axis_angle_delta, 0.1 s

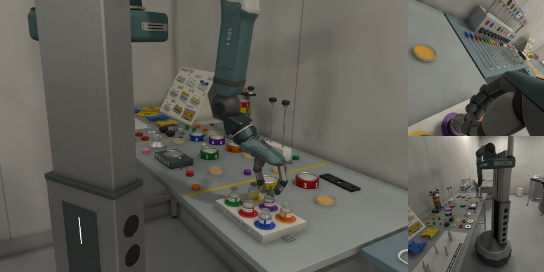R 58 -457 74, 0 -4 -100, -4 -100 4, 12, tips 15 34 124, 24 61 125, 7 60 125. Base. Camera -742 -731 444, 83 48 -27, 51 -86 1

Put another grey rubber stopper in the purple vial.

position: 0.0 0.0 0.0; rotation: -0.26 -0.66 0.70 0.1; gripper: 1.6; thumb: 0.0 -0.3 0.0; index: 0.0 0.3 0.0; middle: 0.0 0.3 0.0
base: 0.0 0.0 0.0
